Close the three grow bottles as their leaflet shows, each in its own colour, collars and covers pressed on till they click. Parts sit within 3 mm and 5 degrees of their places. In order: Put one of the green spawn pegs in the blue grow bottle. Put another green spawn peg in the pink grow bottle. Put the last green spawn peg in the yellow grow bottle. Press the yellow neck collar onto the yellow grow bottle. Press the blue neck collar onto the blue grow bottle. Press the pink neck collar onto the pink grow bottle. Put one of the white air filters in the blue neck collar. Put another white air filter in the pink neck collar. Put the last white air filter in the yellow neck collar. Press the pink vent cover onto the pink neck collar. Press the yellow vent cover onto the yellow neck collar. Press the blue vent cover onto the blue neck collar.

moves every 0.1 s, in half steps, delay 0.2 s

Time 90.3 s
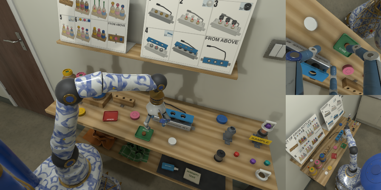C541 R517663382500600501404499528070t500457647i538521647m463521646e439593360

R567528460498508498500
R549520472
R526510488500502498500
hold
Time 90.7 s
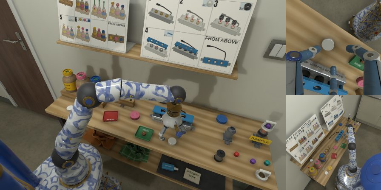C541 R534670372499600500406499535070t500457647i538521647m463521646e454600363

hold
hold
R500500500
hold
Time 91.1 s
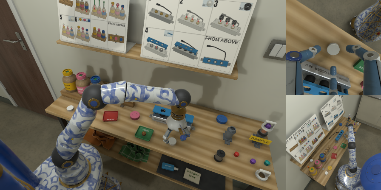C541 R537672370500600500406500535070t500457647i538521647m463521646e456601363

R500506500t500505500i495498500m504498500
R499520504
R501532506t500505500i495498500m504498500
R501538506t500501500i498499500m501499500
R500536502t500508498i491494497m509495498
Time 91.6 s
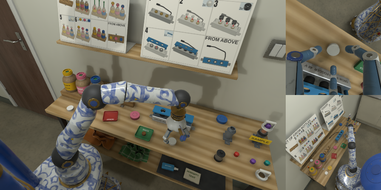C541 R537673370500600500406500535064t500461647i535520647m466520647e457601363

R500530500t500502500i498498500m502499500
R500520500t500505499i493496499m506496499
Rt500498501i502502501m498501501
hold
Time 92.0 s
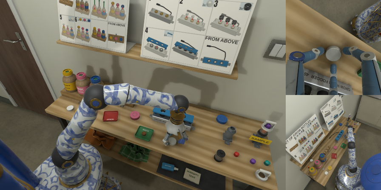C541 R537681371500600500406500535050t500467646i528516646m471517646e458602364

hold
hold
Rt500503500i498498500m502499500
Rt500505500i496497500m504498500
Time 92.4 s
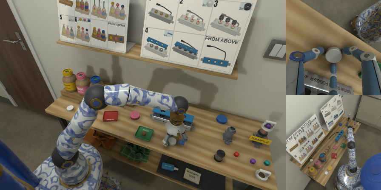C541 R537682371500600500407500535054t500465647i530518646m470517647e458602364

Rt500505500
Rt500505500i496498500m504498500
Rt500505500i496498500m504498500
Rt500505500i496498500m504497500
Rt500505500i496498500m504497500
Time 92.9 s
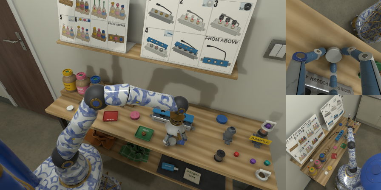C541 R537682371500600500407500535044t500470647i526515646m473515647e458602364

Rt500500499i501500500m504497500
Rt500504498i495497498m505497498
Rt500508497i490494496m509495496
R500498500t500509497i489494496m509495496
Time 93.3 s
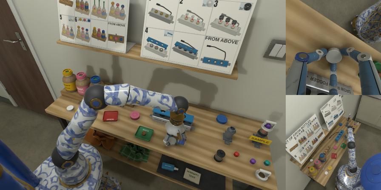C541 R537682371500600500407500535039t500473647i525515647m477513647e458602364

R498478500i490494496
R495456503
R477438515500498500500
R457432529500494500500
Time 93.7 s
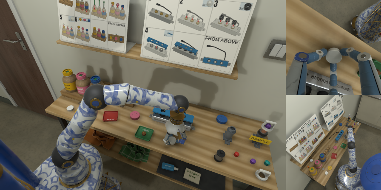C541 R537679371500600500407500535037t500474646i523514646m477513646e457602364

R436436542500490500500t500509497i489493496m510495496
R425448551500490500500t500510497i488492495m512494495
R416456555500488502500t500511496i487491494m513493494
R411460559500488502500
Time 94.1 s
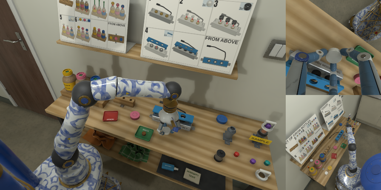C541 R527666378501600500405501531036t500475646i523514646m478513646e449597362

R411464559500488502500
R411466560502488502500
R413466559502488502500
R413466559500488502500
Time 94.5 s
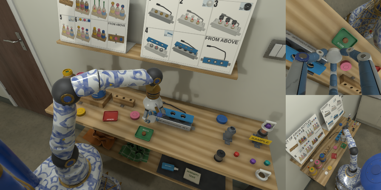C541 R509658390501600500403501523036t500475646i523514646m478513646e435591359

R411466559500488502500
R413468559502488500500
R413468559502488502500
R411468560502488502500
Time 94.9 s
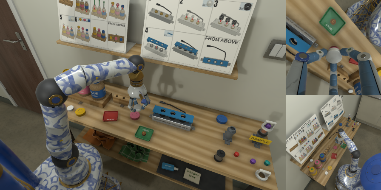C541 R491651402501600500401501514036t500475646i523514646m478513646e425589354

R413466561502488502500
R413466559500488502500
R413468559500486502500
R411468559502486502500
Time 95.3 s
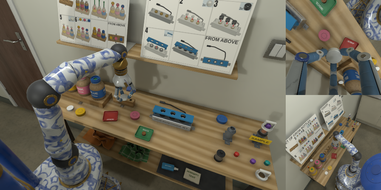C541 R472644414501600501400501506036t500475646i523514646m478513646e420588351

R411468559502488500500
R413468559500488500500
R413468561500488502500
R415470561500488502500
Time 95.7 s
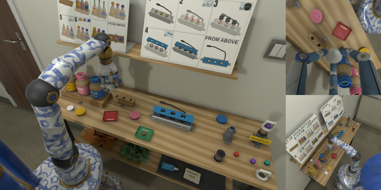C541 R454637426502600501400502497036t500475646i523514646m478513646e418588353

R419472562500488502500
R423476560500490502500
R439482551500492502500
R457488540500494502500
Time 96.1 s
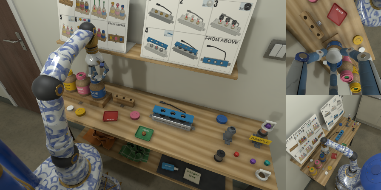C541 R436630439501600500401501488036t500475646i523514646m478513646e419589361

R478494521
hold
Rt500507497i491493496m507495497
hold
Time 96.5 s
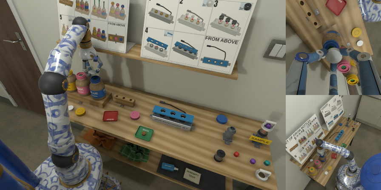C541 R428628446501600500401501484036t500475646i523514646m478513646e419591369

R502502500
R505512505
R507524509
R506532511498500498500
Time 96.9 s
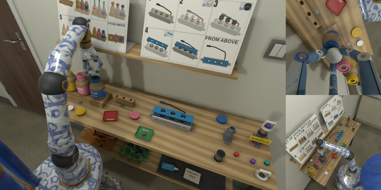C541 R429629446500600500401500484037t500474646i524513646m478513646e419591369

R505532509
R503528505
R502522500
hold
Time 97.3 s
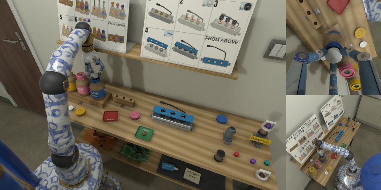C541 R430635448501600499401501484037t500474646i523513646m478513646e419591370

hold
R502500500
hold
Rt500506498i493495497m506497498
R500502500t500502499i498498499m502499499
Rt500499500i501500500m499500500
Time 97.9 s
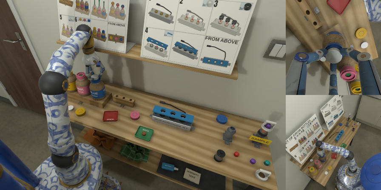C541 R430637448501600499401501484037t500474646i524513646m478513646e419591369

Rt500498500i501500500
Rt500498500i501501500m498501500
Rt500498500i502501500m497501500
Rt500494500i505503500m494503501
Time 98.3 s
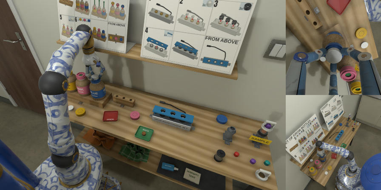C541 R430637448501600499401501485040t500472646i525514646m477513646e419591369

Rt500489500i509506500m487507501
Rt500487500i510506500m487508501
Rm491505500
hold
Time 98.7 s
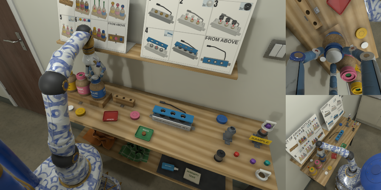C541 R430638448501600499401501485056t500464646i531518647m469518646e419591369

Ri502501500
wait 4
R500498500
R500486500
R500472498
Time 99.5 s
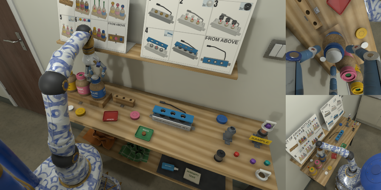C541 R430637448501600499401501484070t500457646i537521646m463521646e419591369

R501466494502500500500
R502468486506500499500
R507468469511500496500
R511468457517500495500
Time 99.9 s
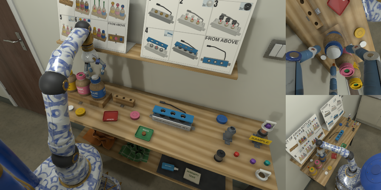C541 R430632447501600500401501484070t500457646i537521646m463521646e419591369

R513472458517500495500
R511482467513498496500
R505492483
R501498494502500500500
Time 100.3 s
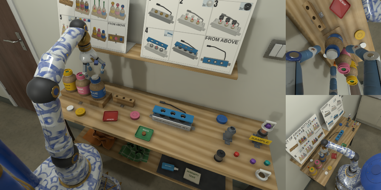C541 R432626440505599511401507485070t500457646i537521646m463521646e416588357

hold
hold
R500498500
hold
R500498500e501516506
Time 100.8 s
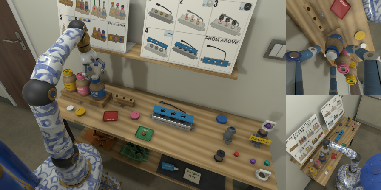C541 R433626438505599513401507485070t500457646i537521646m463521646e415588353

R500498500e502528511
Re504536515
Re503536517
Re505538517
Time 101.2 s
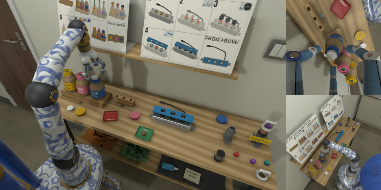C541 R433625438505599513401507485070t500457646i537521646m463521646e416591354

Re503536517
R500502500e504530515
Re502522511
hold
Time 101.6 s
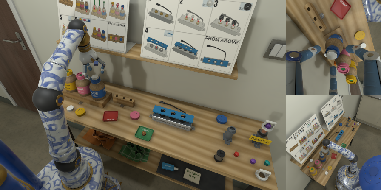C541 R433625438505599513401507485070t500457646i537521646m463521646e417598358

hold
hold
hold
R515510507506500503500
R532520515515500508500
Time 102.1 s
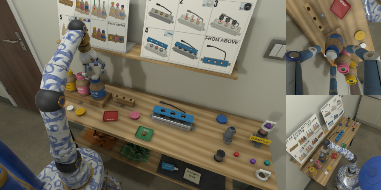C541 R433626439505599513401507485070t500457646i537521646m463521646e417601359

R549532524522500514500
R558544530528500517500
R563558537531498519500
R562566541533498520500
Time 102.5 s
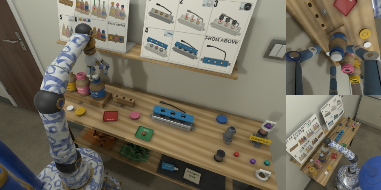C541 R438629442499598522401503485070t500457646i537521646m463521646e417601356

R557576548533498520500
R548584552531498521500
R535588560529500523500
R520590566525500522500
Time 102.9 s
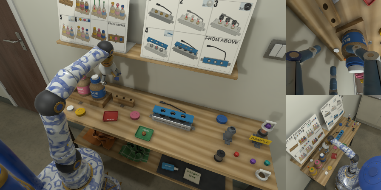C541 R450643451485589542402492483070t500457646i537521646m463521646e419601355

R500582573515498521500
R483574578503496519500
R461562579490494513500
R440554571479492507500
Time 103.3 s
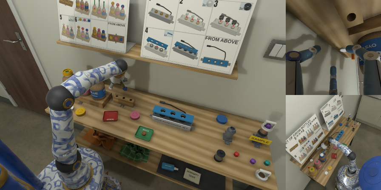C541 R454660465471578555404479480070t500457646i537521646m463521646e426603364

R428546559474490500500
R428542545474492496500
R438532532479492494500
R454524523483494493500
